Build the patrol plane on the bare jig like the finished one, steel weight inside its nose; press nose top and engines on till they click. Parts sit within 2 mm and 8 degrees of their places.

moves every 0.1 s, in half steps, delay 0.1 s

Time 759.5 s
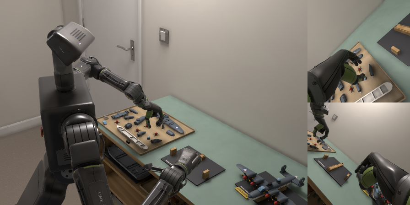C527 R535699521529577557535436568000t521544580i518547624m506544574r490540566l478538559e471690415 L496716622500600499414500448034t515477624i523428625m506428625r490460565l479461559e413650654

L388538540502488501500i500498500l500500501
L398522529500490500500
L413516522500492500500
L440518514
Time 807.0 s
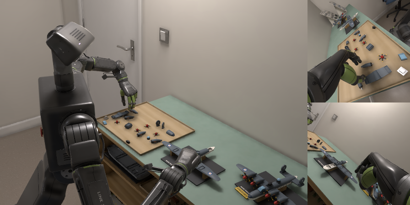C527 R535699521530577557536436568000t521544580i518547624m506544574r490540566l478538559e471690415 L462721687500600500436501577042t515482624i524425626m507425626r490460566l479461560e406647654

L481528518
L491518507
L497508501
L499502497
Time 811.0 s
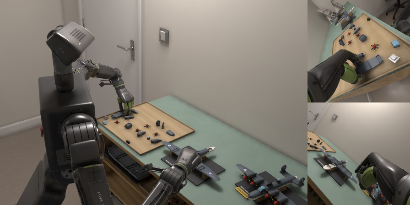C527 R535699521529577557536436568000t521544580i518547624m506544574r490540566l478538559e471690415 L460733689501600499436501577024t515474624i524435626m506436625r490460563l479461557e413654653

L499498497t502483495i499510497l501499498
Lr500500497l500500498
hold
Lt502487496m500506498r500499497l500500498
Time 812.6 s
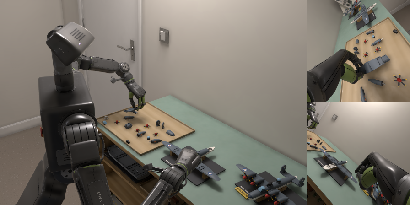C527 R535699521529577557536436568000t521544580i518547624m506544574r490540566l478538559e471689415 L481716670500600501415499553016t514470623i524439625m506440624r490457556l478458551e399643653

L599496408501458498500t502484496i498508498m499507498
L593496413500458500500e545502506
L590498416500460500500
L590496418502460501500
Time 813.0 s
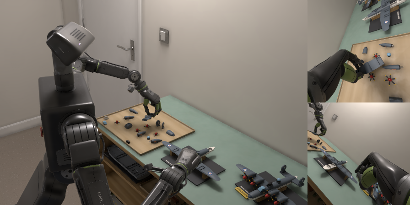C527 R535700521529577557536436568000t521544580i518547624m506544574r490540566l478538559e471690415 L501716652499600502403498526015t514470624i523440625m506441624r490457556l478458551e406645654

L590498416502460501500
L593498415502458501500
L593498413502458501500
L596496412502456501500e623518466
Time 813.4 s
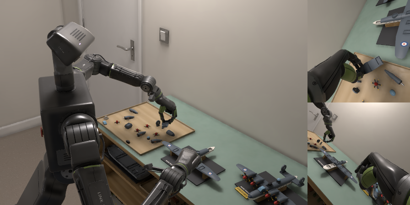C527 R535700521529577557536436568000t521544580i518547624m506544574r490540566l478538559e471690415 L521716633497600502400497497015t514470624i523440625m506441624r490457556l478458551e424647653

L598496412502456501500e628516453
L598496412502458501500e631516437
L597498414502458501500e626518422
L595496415502458501500e621514408
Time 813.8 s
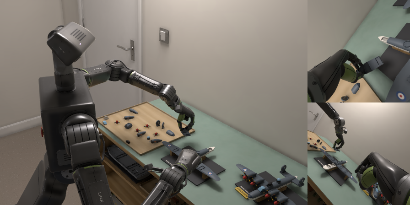C527 R535700520529577557536436568000t521544580i518547624m506544574r490540566l478538559e471690415 L545716612494600502408495462015t514470624i523440625m506441624r490457556l478458551e457652639

L590498418500460500500e612512396
L574500431500466500500e589506402
L556506446500474500500
L535514468500484500500
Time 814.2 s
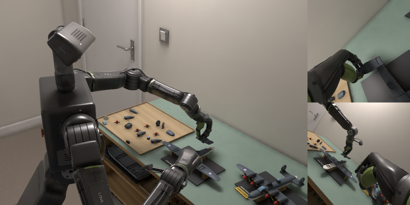C527 R535700520529577557536436568000t521544580i518547624m506544574r490540566l478538559e471690415 L561717597493600500420494440015t514470624i523440625m506441624r490457556l478458551e477653619

L516522485500492500500
L503520497
L498512499
L497506501501500498500
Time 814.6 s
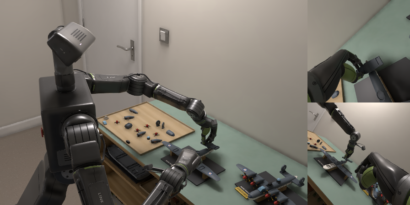C527 R535700520529577557536436568000t521544580i518547624m506544574r490540566l478538559e471690415 L564721595493600500422494437015t514470624i523440625m506441624r490457556l478458551e479656614

hold
hold
hold
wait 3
L496498505
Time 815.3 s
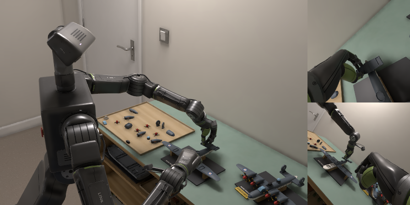C527 R535700520529577557536436568000t521544580i518547624m506544574r490540566l478538559e471690415 L564721595493600500422495437015t514470624i523440625m506441624r490457556l478458551e479656613

hold
L495498502
hold
hold
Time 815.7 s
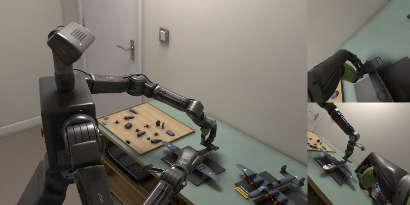C527 R535700520529577557536436568000t521544580i518547624m506544574r490540566l478538559e471690415 L563721595493600500422495437015t514470624i523440625m506441624r490457556l478458551e479656614

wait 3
L499498502501498503500
L499498502504498508500
L502498501508494514500
L503498499512492519500
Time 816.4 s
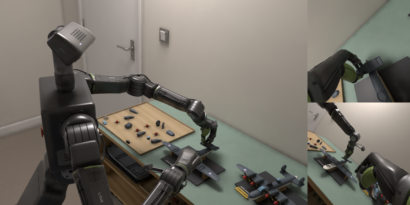C527 R535700520529577557536436568000t521544580i518547624m506544574r490540566l478538559e471690415 L564721595489599502423493436015t514470624i523440625m506441624r490457556l478458551e481656610

L503498497513492522500
L503498499511492521500
L500498500509494516500
L499496502505496508500
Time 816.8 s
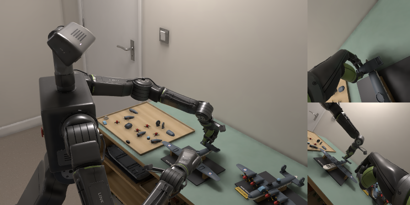C527 R535700520529577557536436568000t521544580i518547624m506544574r490540566l478538559e471690415 L564722595475596508429487431015t514470624i523440625m506441624r490457556l478458551e486656599

L497496501503498503500
hold
hold
hold
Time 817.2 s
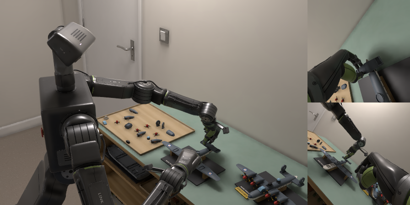C527 R535700520529577557536436568000t521544580i518547624m506544574r490540566l478538559e471690415 L564722595471595511430486430015t514470624i523440625m506441624r490457556l478458551e487655593

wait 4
L496500501
hold
L494502500
L494502500
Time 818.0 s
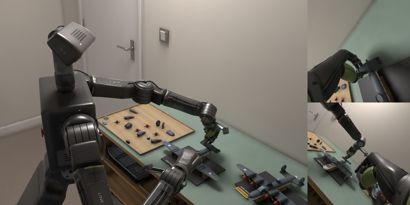C527 R535700520529577557536436568000t521544580i518547624m506544574r490540566l478538559e471690415 L564722595471595511430486430015t514470624i523440625m506441624r490457556l478458551e487656593

L496504501
L497506501
L496506501
L496506501
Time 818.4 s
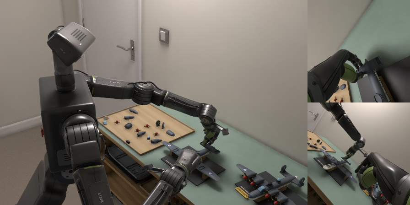C527 R535700520529577557536436568000t521544580i518547624m506544574r490540566l478538559e471690415 L564724595471595511430486430015t513470624i523440625m506441624r490457556l478458551e487657593

L496506501
hold
L497498501
hold
